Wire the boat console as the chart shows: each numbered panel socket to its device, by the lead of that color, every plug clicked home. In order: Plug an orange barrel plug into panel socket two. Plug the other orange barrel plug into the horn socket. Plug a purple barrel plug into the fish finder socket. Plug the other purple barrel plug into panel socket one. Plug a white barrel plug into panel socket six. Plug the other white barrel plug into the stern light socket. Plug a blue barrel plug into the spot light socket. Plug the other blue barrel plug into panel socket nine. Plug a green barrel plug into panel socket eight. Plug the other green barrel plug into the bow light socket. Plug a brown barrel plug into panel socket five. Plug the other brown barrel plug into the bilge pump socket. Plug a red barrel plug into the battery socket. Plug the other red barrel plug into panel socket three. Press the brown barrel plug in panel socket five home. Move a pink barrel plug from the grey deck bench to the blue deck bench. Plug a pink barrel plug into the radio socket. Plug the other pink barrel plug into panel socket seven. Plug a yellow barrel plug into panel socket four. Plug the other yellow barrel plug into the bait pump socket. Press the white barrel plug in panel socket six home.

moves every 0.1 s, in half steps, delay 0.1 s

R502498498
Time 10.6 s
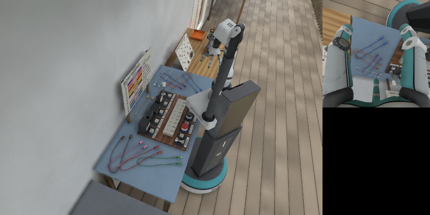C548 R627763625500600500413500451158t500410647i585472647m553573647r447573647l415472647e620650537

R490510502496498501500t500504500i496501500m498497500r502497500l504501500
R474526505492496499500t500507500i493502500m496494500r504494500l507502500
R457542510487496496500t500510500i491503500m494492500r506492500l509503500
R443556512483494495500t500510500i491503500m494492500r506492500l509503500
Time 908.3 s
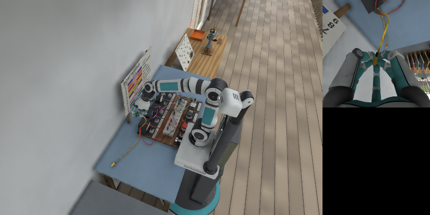C548 R472770470463591482481474405015t500482646i516496646m505508644r489517646l484495645e581675440

R518582421510474486500t501505498i485502492m497497498r506485492l505509496
R501586416510472486500t501506497i483503491m496495497r507484491l507510495
R488590415510472486500t502508496i482504489m495494495r509483489l509511493
R478590411512474486500t502510495i480504488m494492494r510480487l511511492
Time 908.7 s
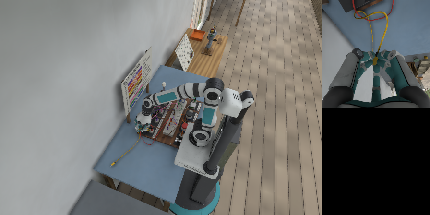C548 R477789453477596483498482402016t500482646i516496646m505508645r489517646l484495646e575675442

R469588410512476488500t502509495r510481487
R461588411510480490500t502509495
R456588417510484490500t502509495
R451588420510488490500t502509495i480504487l511512492
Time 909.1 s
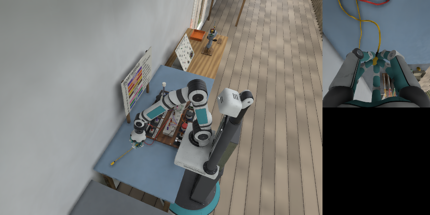C548 R471809433490599489515491402015t500482646i516496646m505508644r489517646l484495646e553679440

R449584424511492492500t502509495
R452580427509494492500t502509495
R456572437507496495500t502509496i480504488
R462562448506498497500t502509496
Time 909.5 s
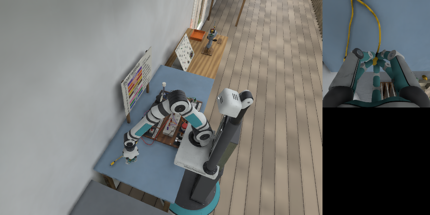C548 R459831414499600498523498403015t500482646i516496646m505508644r489517646l484495646e525694428

R470548461t502509496
R481532475t502509495
R489520486500502502500t502509495
R495512493t502509495l510512493
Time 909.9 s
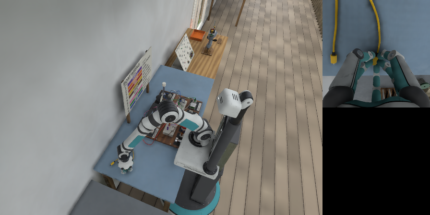C548 R454841406501600500523500403015t500482646i516496646m505508644r489517646l484495646e518701424

R497506496t502507496i482503489m496494496r508483489l507511494
Rt501505498i485502492m498497498r506485492l506509496
Rt501506497i483502491m497495497r508484491l507510495
Rt502508496i481503489m496494496r509482489l509511494
R502500502t502509495i480504487m494492494r510480487l511511492
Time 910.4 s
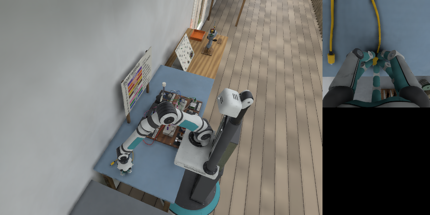C548 R452842405500600501523501403016t500482646i516496646m505508644r489517646l484495646e517703423

Rt501505498i488502494m497496497r506489494l506506496
R502498502t500501500i499500500m500499500r501499500l500501500
Rt500499500i501500500m500501500r500501500l499500500
Rt500499500m500501500r499500500l499500500
Rt500499500i500499500m500501500r499500500l499500500
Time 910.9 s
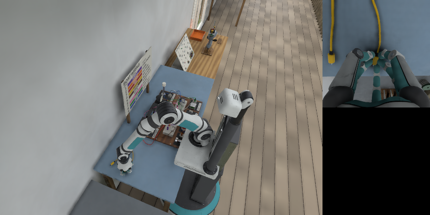C548 R452842405500600500523500403019t500481646i518496647m506509645r489519647l483494646e517702423

Rt500498500i500499500m501501500l498500500
Rt500498500i501499500m501502500r498501500l498500500
Ri501499499r498501499l498500499
Rt500498500i502499499m501502500r498502499l498500500
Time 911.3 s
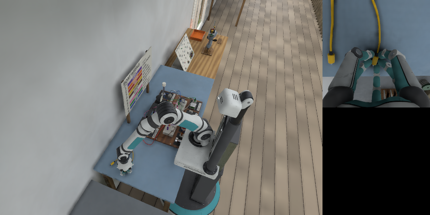C548 R452842405500600500523500403022t500479646i519496647m507510645r488520646l481493646e517702423

Rt500496500i506497500m505506501r496504500l495499501
R502496502m507509501l495499501
hold
Rm504505501r499500500
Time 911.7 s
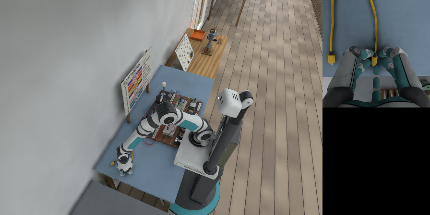C548 R452842405500600500523500403034t500475646i524493646m513518645r484523646l477492646e517702423

Ri501499500m502503501r500499500
R502494500t500498500i501499500m502502501l498499500
R502488500i501499500
R502478502m501501500
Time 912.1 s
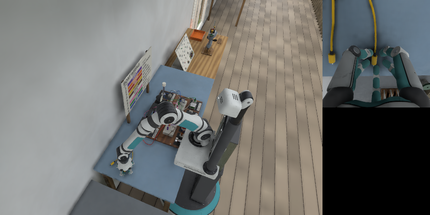C548 R452842405500600500523500403037t500474646i525492646m515521646r484523646l475492647e517702423

R502464502
R502452502t500501500i499500500r501499500l501500500
R502444500t500504499i494502498m496495498r503496498l506502498
R502452500t500500501i499500500m500499500r500500501l501500500
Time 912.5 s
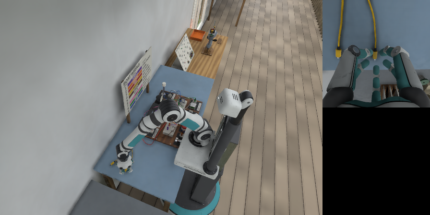C548 R452832405500600500523500403035t500474646i524492646m515520646r485521646l476492646e522697425

R502474502t500502499i496501498m498497498r502497499l504501498
Rt500499501i502499501m502502501r499501501l498500501
Rm501502501
hold
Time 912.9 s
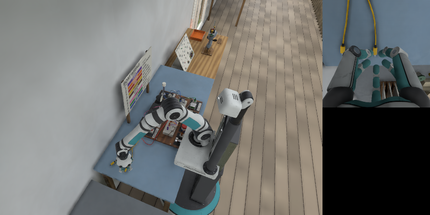C548 R452829405500600500523500403034t500475646i523492646m514519646r485520646l477493646e524696425

hold
Ri501500500
R502498500
hold
R502498500
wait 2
R503500506493522497500t500502499i499500500m500499500r500499500l501500500
R504500509489542496500t500505499i496501500m498497500r503496500l504501500
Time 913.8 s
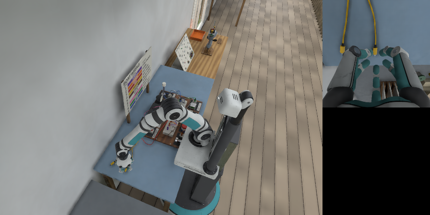C548 R452829405500600500523500403036t500474647i525492646m515521646r485521646l476492647e524696425

R504500509489550494500t500504500
R506500509488550492500t500503499i495502498m497496498r503496498l506502498
R506500509488550492500t500513494i482506490m489485490r511485490l518506490
R506500509488550492500t500502499i497501499m498498499r502498499l503501499
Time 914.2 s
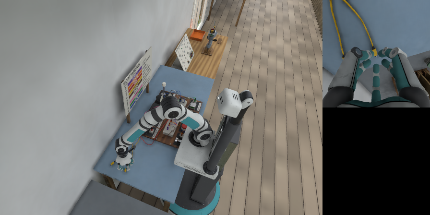C548 R453829407504599490483491402025t500479646i519494645m512516645r488516645l481494645e523696429

R505500507488550492500t500507497i491503496m494493496r506492496l509503496
R505502507488550490500t500493503i509497505m505507505r495507505l491497505
R503502508488550490500t500494503i508498504
R503500508488548490500
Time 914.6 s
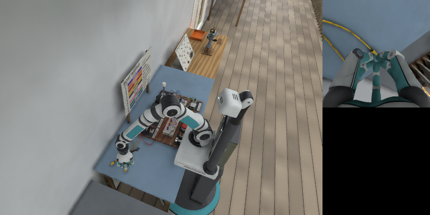C548 R454830408505598480446486417017t500482645i515495644m509513644r491513644l486495644e522696432

R506500509488548488500
R505500507490550488500
R505500507489550486500
R505500507489548486500
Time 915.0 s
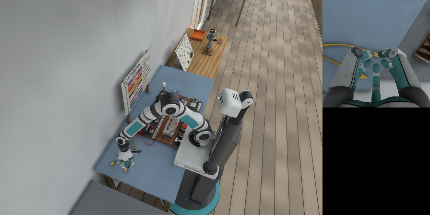C548 R454831409504596471421486441026t500478647i520494646m512517646r488517646l480494646e521696435

R505502507489548486500
R505502507487548486500
R505500507487548484500
R503500508489546484500
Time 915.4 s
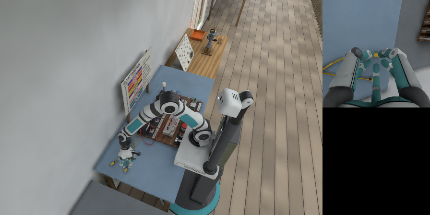C548 R455831410503592462403492475026t500478647i520494646m512517646r488517646l480493647e521697438

R505500507489546482500
R505500507487548482500
R505500507487546482500
R505500507489546482500
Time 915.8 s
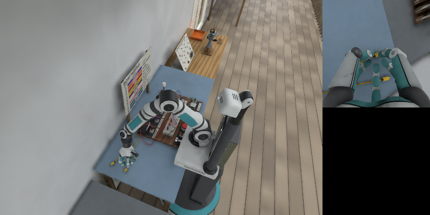C548 R455831411499588453401506512026t500478647i520494646m512517646r488517646l480493647e520697441

R505502505488546480500
R505500505486546480500
R505500507486546480500
R505500507486544478500
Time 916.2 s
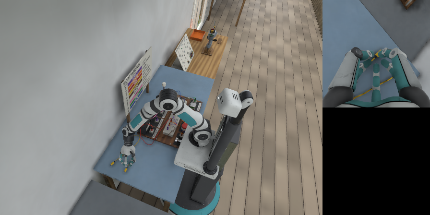C548 R456832412495584446413523544026t500478647i520494646m512517646r488517646l480493647e520697443

R507502507486544478500
R505500507486544478500
R505500507486544478500
R505500507486544478500
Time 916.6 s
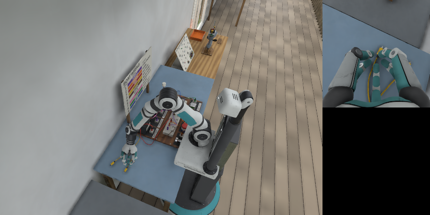C548 R456832413489579440438542567026t500478647i520494646m512517646r488517646l480493647e520698446

R505500507486544478500
R507500507485544476500
R507502507484544477500
R505502507484544477500
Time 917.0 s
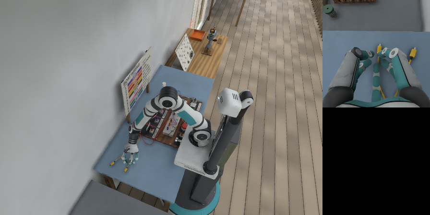C548 R457833414482575437472558577026t500478647i520494646m512517646r488517646l480493647e520698448

R505502507484542477500
R507500507484542477500
R508502509484542477500
R506502509484540479500
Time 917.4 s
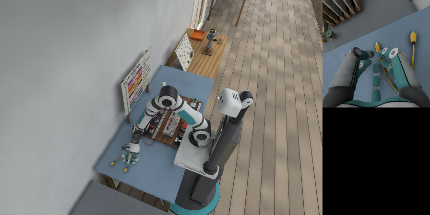C548 R458833416474571435509569572026t500478647i520494646m512517646r488517646l480493647e520698450

R505500505489524486500
hold
hold
R493502483500502502500t500498500i502499500m502502500r499502500l498499500
